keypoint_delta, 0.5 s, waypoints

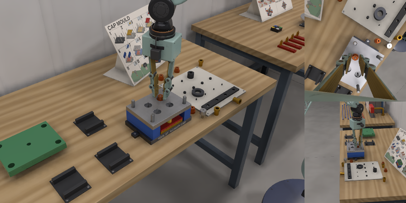R 35 666 961, 0 100 0, 90 0 -43, 31. Camera 780, 0 60 80, 100 0 0

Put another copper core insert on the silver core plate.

R550453509504501507497500495
